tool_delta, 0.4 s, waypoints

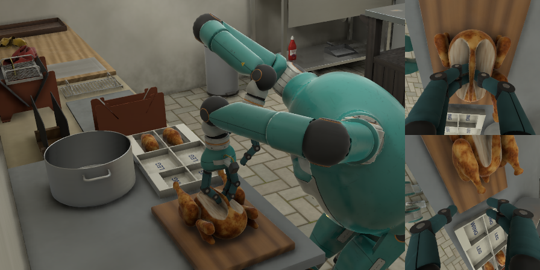R 43 667 1291, -41 88 -24, -89 -45 -13, 53, tips 0 -37 145, 12 33 147, -12 33 146. L 4 691 1113, 0 100 -1, -90 0 -44, 0, tips 0 5 144, 12 -8 146, -12 -8 146. Base. Camera 804, -3 42 91, 100 6 0

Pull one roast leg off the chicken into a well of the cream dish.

R589479511480501467502t500500500i500503500m500503500 L500501499500500500500t500477485i500524487m500521489 B500500500
